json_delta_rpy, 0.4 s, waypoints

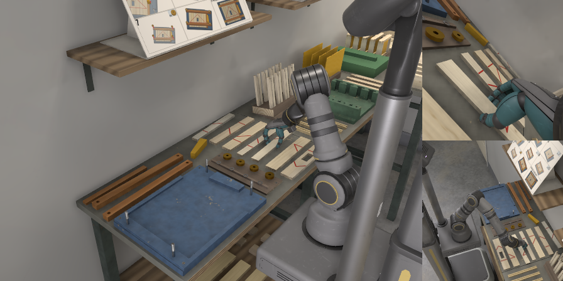R 415 -254 13, 0 0 -100, 100 6 0, 26, tips 13 20 105, 18 58 106, 3 58 106. Base. Camera -238 831 807, 56 -64 -53, -76 -66 -1

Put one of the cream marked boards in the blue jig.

{"arm": {"position": {"x": 1.4, "y": 2.4, "z": 30.6}, "rotation": {"roll": 0.0, "pitch": 0.0, "yaw": -0.5}, "grip": 0.12, "thumb": {"thumb_x": 1.0, "thumb_y": 16.3, "thumb_z": -4.1}, "index": {"index_x": -0.9, "index_y": -11.1, "index_z": -3.1}, "middle": {"middle_x": 0.0, "middle_y": -6.0, "middle_z": -2.0}}, "base": {"forward": 0.1, "left": 0.1, "turn_left": 0.0}}
